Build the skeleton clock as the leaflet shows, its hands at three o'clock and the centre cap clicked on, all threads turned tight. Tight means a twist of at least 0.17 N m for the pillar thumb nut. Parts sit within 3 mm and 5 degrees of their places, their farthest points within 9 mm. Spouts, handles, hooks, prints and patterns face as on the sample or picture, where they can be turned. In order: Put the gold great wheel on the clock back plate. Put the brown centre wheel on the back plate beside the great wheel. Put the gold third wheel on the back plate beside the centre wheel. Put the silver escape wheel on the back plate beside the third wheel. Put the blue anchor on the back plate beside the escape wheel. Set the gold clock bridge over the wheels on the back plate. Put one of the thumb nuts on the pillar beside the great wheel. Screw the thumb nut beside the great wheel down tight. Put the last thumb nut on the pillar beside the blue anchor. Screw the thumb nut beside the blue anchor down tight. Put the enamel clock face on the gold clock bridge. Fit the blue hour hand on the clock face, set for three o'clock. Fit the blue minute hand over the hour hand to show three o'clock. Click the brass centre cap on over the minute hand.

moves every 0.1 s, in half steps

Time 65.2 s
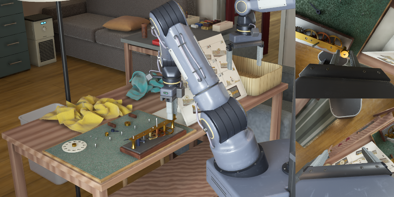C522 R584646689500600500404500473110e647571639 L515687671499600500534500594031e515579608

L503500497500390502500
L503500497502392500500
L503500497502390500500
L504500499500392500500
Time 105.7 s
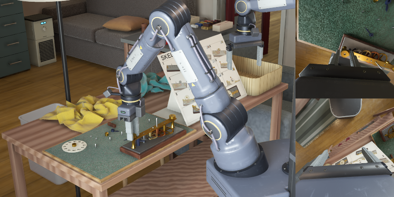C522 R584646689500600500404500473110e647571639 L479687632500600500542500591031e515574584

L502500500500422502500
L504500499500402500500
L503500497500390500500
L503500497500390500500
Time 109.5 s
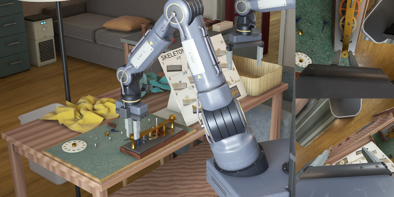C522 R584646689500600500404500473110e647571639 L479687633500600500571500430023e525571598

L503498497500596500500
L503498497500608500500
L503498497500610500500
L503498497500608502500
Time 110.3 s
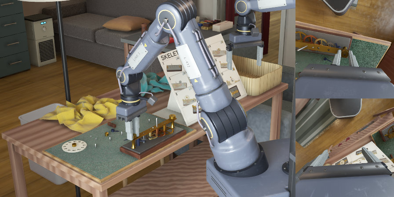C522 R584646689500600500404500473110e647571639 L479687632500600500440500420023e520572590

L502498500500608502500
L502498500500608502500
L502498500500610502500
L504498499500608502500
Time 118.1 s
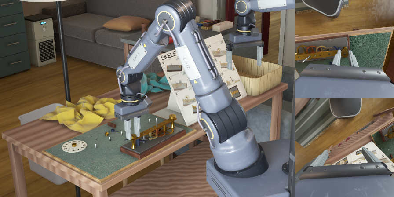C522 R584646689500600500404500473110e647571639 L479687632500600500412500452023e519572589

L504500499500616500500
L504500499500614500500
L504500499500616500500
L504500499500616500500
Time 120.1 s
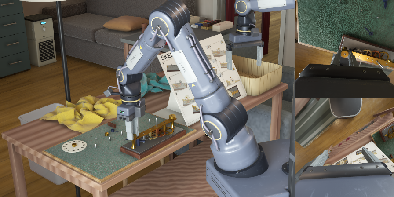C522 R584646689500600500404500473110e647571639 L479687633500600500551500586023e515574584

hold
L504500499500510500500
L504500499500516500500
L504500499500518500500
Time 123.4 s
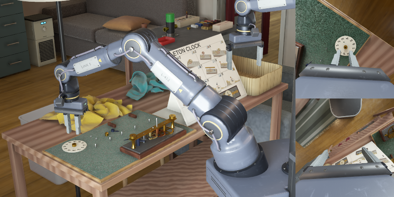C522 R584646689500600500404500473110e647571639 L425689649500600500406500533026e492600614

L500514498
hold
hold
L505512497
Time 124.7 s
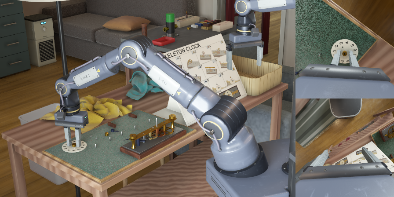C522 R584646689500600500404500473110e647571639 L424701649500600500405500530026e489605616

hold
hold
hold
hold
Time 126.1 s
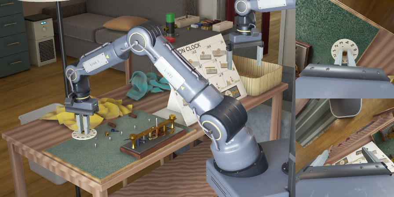C522 R584646689500600500404500473110e647571639 L437688650500600500410500543014e499592611

L609462507500534500500
L609468507500534500500
L611468507500534500500
L609470509500534500500
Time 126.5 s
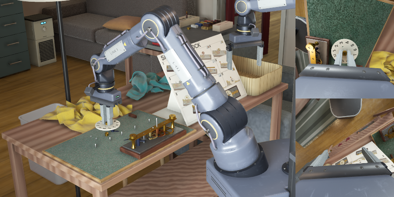C522 R584646689500600500404500473110e647571639 L459681652499600500423499564014e509580603

L609470509500534500500
L609472509500534500500
L609472507500534498500
L609476507498532499500
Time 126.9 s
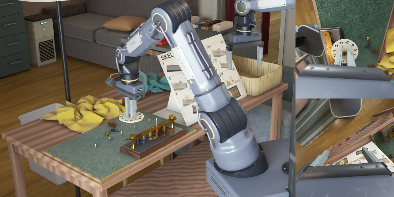C522 R584646689500600500404500473110e647571639 L477676653499600500438499579014e517574594

L604482506498532500500
L590492506500528500500
L573504505500522500500
L544516502500512500500
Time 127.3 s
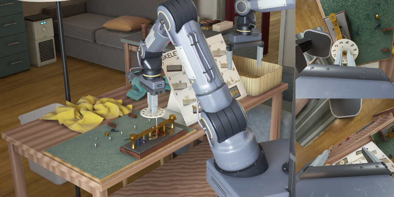C522 R584646689500600500404500473110e647571639 L498673655499600500458500591014e521572590

L521522501
L506514499
hold
L503500497500500500500
hold
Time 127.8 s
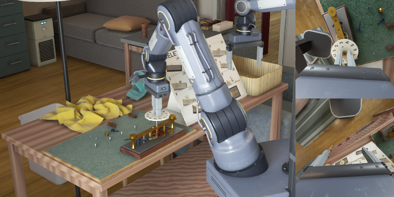C522 R584646689500600500404500473110e647571639 L501676655499600500460500591014e520572591

hold
L501506498
L500510498500498498500e497506530
L500512498
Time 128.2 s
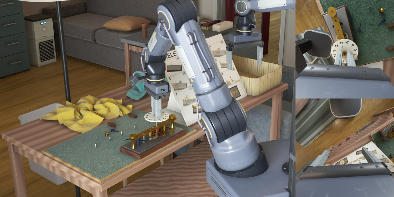C522 R584646689500600500404500473110e647571639 L500678655500600500459501591014e520572592

L502510500
L503510497
L503512497
L503520497
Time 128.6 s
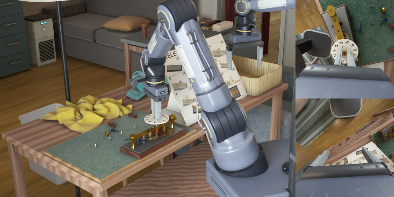C522 R584646689500600500404500473110e647571639 L500680655500600500459500591014e520572594

L503526497
L504528499
L504526499
L503522497
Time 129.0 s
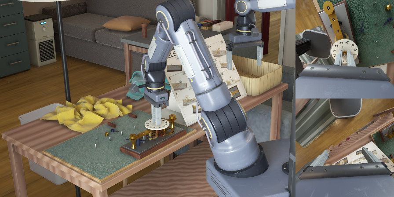C522 R584646689500600500404500473110e647571639 L500686655500600499459501591014e520573598

L503514497
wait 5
L503502497
hold
hold
L503502497500500500510
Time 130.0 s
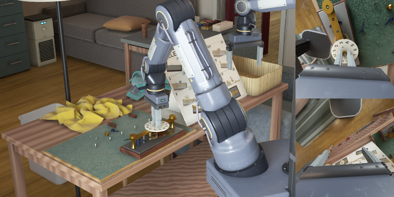C522 R584646689500600500404500473110e647571639 L500687655500600500459500591014e519574599

L503502497500500500509
hold
hold
L502494500
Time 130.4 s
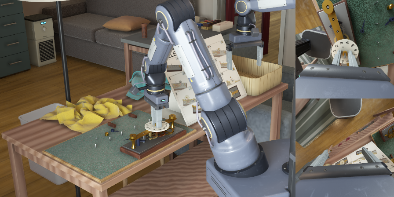C522 R584646689500600500404500473110e647571639 L500687655500600500459501591023e519574599

L502484500
L502468500
L502456500500498502500
L493456504500484502500
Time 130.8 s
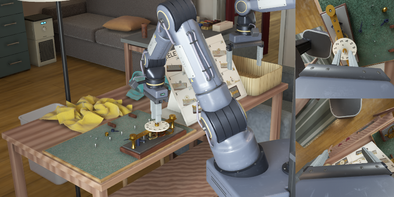C522 R584646689500600500404500473110e647571639 L500681655500600500458500591023e520573595

L478468513500462500500
L462484521500440500500
L453498526500428500500
L451506526500424500500
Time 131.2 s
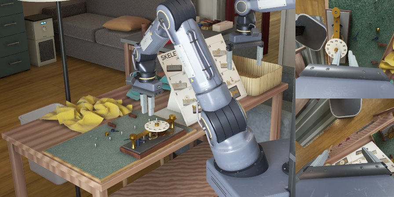C522 R584646689500600500404500473110e647571639 L491677660500600500424500565023e520573598

L451512526500422500500
L449514526500420502500
L449516526500420502500
L447516529500420502500
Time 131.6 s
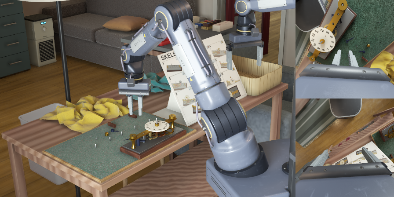C522 R584646689500600500404500473110e647571639 L480680666500600500401500513023e518577608

L449516526500422500500
L449516526502422500500
L449518526502422501500
L449520528500420502500
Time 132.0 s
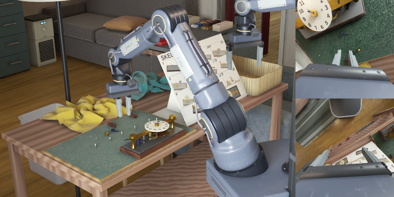C522 R584646689500600500404500473110e647571639 L469683672500600500409500458023e516583618

L449522528500420502500
L453524526500426502500
L456528521500434502500
L471528515500452500500
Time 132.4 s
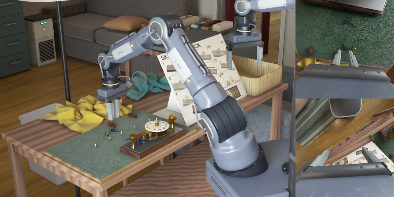C522 R584646689500600500404500473110e647571639 L459689678500600500440500420023e513591628

L487526507502474500500e480546538
L498520500
hold
hold
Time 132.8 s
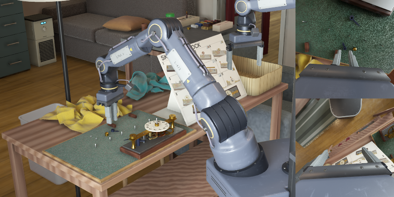C522 R584646689500600500404500473110e647570639 L457692678500600500446500416023e513595632

hold
L503512497498496500500
L503524497498494500500
L503536497500494502500
L503536497500496502500
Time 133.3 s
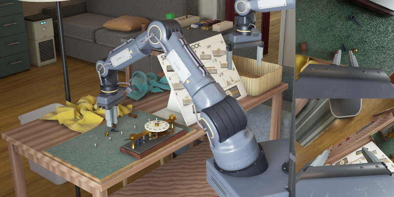C522 R584646689500600500404500473110e647570639 L457695678500600499448500414023e512597633

L503532497
L504526499
L503516497
hold
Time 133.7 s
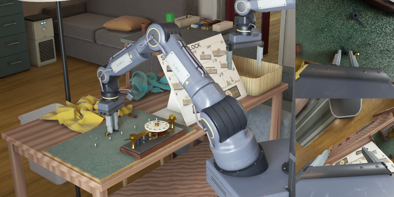C522 R584646689500600500404500473110e647570639 L458702678500600499450499414023e511599635

hold
L504498499500500500477
hold
hold
hold
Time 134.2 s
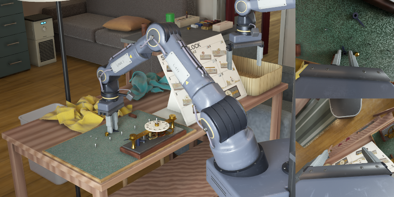C522 R584646689500600500404500473110e647570639 L458702678500600499450499414016e511599635

hold
hold
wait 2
L501486498
L505472497500504500500
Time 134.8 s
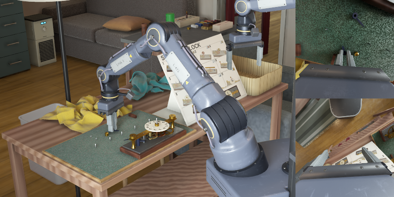C522 R584646689500600500404500473110e647570639 L457700678500600499449499414011e511599635

L516458490500520500500
L531452482500538500500
L546450477500560500500
L555454471500576500500
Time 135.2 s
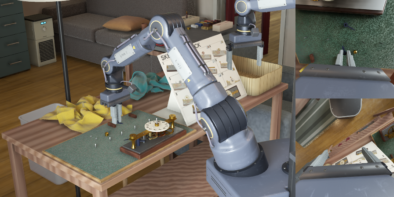C522 R584646689500600500404500473110e647570639 L462692676500600500430500429011e514591628

L560462467500582500500
L560466467500582500500
L559470470498582500500
L560470467498584500500
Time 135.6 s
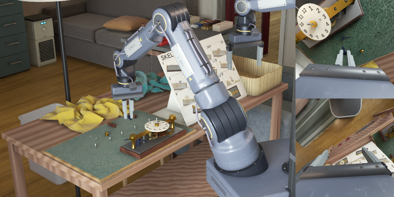C522 R584646689500600500404500473110e647570639 L475684669499600500401499487011e517581616

L560472467500582500500
L560470467500584500500
L560472467500584500500
L561474469498582500500
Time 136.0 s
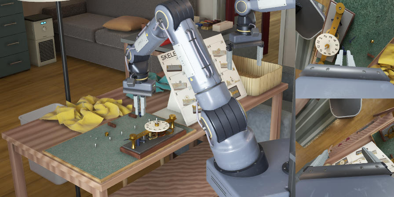C522 R584646689500600500404500473110e647570639 L485679663499600501408499538011e519575603

L561476469498582500500
L559478470498582500500
L553486471500574498500
L545496475500562498500
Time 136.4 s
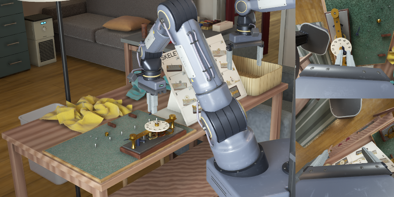C522 R584646689500600500404500473110e647570639 L498674656500600500448500585011e520572593

L529510483500538500500
L515518492500516500500
L506514499500504500500
hold
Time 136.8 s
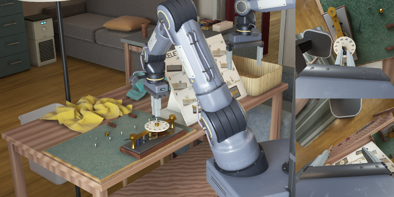C522 R584646689500600500404500473110e647571639 L500677655500600500459500591011e520572592

hold
L503506497
L503512497
L504514499
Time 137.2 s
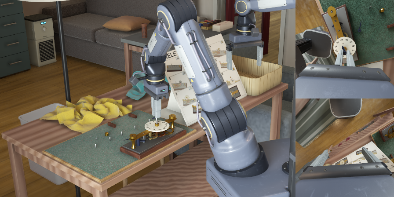C522 R584646689500600500404500473110e647570639 L500678655500600500459500591011e520572593

L504512499
L503512497
L503516497
L504520499
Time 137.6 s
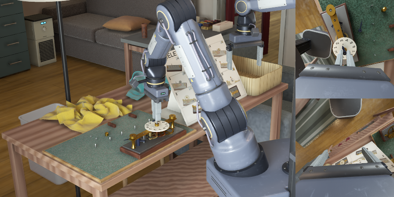C522 R584646689500600500404500473110e647570639 L500680655500600500459500591011e520572594

L504522499
L503522497
L503520497
L503512497
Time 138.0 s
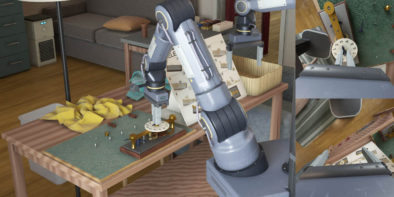C522 R584646689500600500404500473110e647570639 L500684655500600500459500591011e519573597

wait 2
L504504499
L504502499500500500510
L504502499500500500509
hold
